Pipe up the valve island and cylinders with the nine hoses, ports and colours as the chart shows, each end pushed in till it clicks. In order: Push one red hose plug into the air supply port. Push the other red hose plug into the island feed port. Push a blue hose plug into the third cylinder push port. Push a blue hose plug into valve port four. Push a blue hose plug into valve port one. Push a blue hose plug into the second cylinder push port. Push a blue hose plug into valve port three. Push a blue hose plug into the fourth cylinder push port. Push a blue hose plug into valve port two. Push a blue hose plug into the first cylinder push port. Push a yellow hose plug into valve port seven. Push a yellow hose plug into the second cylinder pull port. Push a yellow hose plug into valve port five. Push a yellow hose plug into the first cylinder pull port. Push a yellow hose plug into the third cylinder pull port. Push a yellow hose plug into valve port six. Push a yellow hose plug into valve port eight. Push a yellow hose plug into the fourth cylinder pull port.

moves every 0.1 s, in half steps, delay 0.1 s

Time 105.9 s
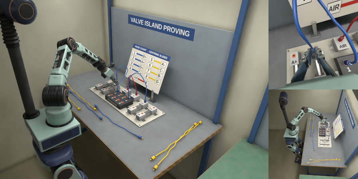C529 R464709653547580538563500422015e398602563

hold
hold
R499514499499500501500
R499504499500500500500
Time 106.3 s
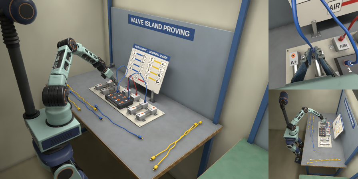C529 R464710653547580537563499422015e399602563

R499500499
R500498500
hold
hold
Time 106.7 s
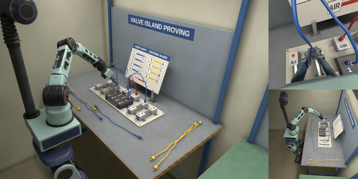C529 R464710653547580537563499422015e398602563

hold
R499498499500500500514
hold
hold
hold
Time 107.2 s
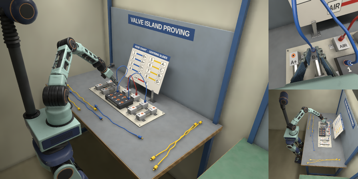C529 R464709652547580537563499422028e398602563

R500498500
R491486494500502503500
R483470486497508506500
R473456471493516510500
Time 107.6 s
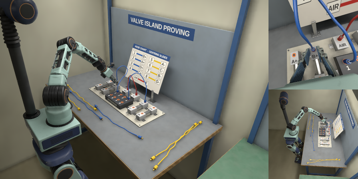C529 R463707652546581536562500422029e398600562

R468450461490522516500
R472458454489524520500
R481472454488526521500
R485484452488528521500
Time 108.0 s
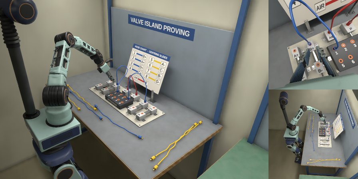C529 R457698643541588524549501413029e398592557

R488490452489528523500
R489492453490528524500
R492492453492528523500
R492494453492526523500
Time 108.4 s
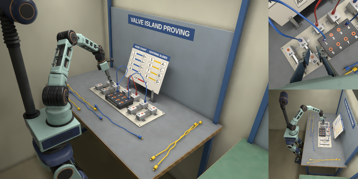C529 R454695633529595510529501404029e403588554

R491496452493526524500
R494496452496528524500
R494498452496528524500
R494496452499526524500
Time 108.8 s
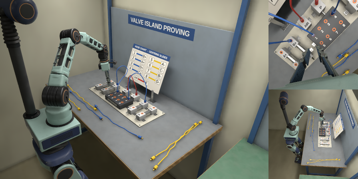C529 R452694622513599502508501400029e408584551

R494498452499526524500
R494498452500528525500
R492500451502528524500
R495500451503526523500
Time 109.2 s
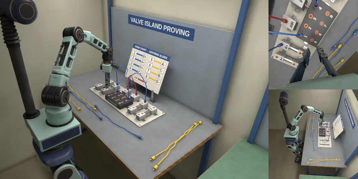C529 R451693611495600501488501401029e415580546

R494498449505526524500
R494500449505526524500
R494500449506526523500
R494502452509526523500
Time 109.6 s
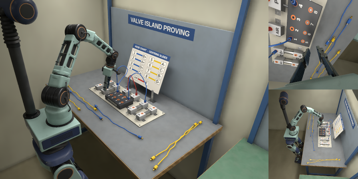C529 R449693600479597508468501405029e421575538

R494504452509528523500
R495504451509528523500
R494504452510526521500
R492506451512526520500
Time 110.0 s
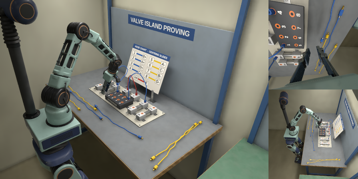C529 R448694589466592521448500414029e426570529

R494506452514526520500e519488466
R492510453516526518500
R492512456516526518500
R491516461514526517500
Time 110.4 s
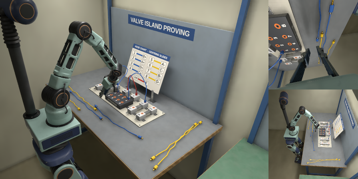C529 R446696579459583539432501427029e431568521

R491522463514526517500
R491532472517526517500
R496540482519524512500
R497542489516522510500
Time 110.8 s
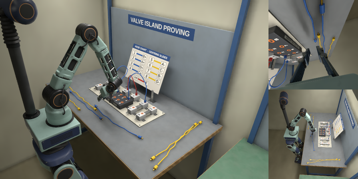C529 R444702572459571557419500442029e440570516

R497536497510516507500
R497526500507510504500
R499512501504506501500
R500506500
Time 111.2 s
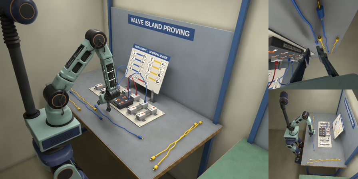C529 R443708571463564567413500451029e450577517

hold
hold
hold
R483510509500496500497
R466520517500492500500
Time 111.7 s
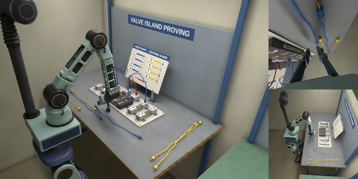C529 R444709571463564567412500452029e451578518

R461526523499492501500
R464526523500494500500
R472532523500496500500
R481534523
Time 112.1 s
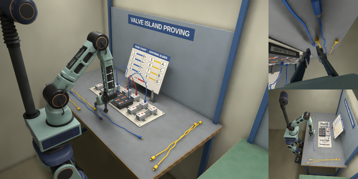C529 R436714576459564565415500447026e452582523

R488530519
R492524511
R496516504499500499500
R499514501
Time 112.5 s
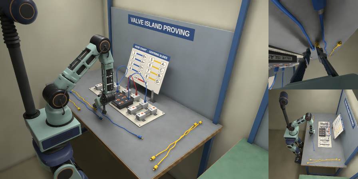C529 R432720580458564565416500446026e455588528

hold
hold
hold
hold
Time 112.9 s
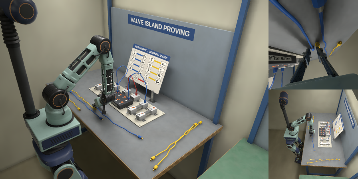C529 R432720581458564565416499446026e455588528

R503512497499500496474
hold
hold
R506512500
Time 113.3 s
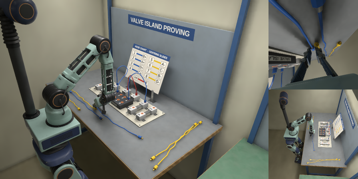C529 R431720580458564564416499446016e455588528

hold
hold
R508498500497498494500
R509476503493494493500
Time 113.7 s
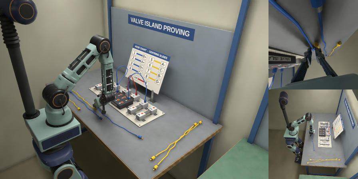C529 R431720580458564564416499446015e455588528

R506448506489486492500
R509432508484480487500
R517436511481476485500
R523452514480476483500
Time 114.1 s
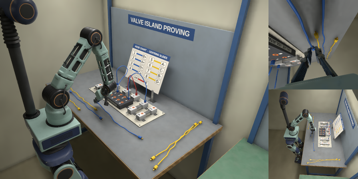C529 R434709582457574553423501436015e443576525

R527464515480476483500
R530474515481476482500
R530480515483476480500
R530482515484476479500
